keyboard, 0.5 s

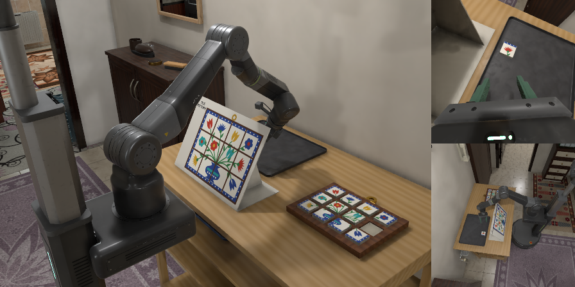R 131 764 1524, -40 80 43, 50 -20 84, 60. Base. Camera 854, -3 45 89, 100 6 0

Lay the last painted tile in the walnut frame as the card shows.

> a75 f22 w83 e19 j13
